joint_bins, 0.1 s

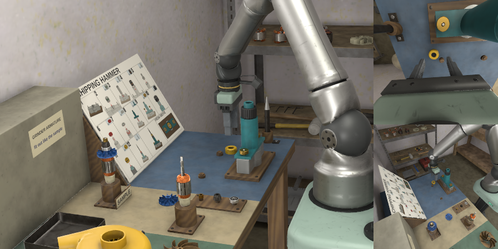R joints 35 27 -6 108 4 45 -44, 416 -308 85, -1 0 -100, -3 100 0, 56. Torso joints 516. Camera -136 1357 757, 36 -86 -35, -93 -36 -7

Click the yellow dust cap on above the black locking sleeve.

128 133 128 128 130 123 125 129 128
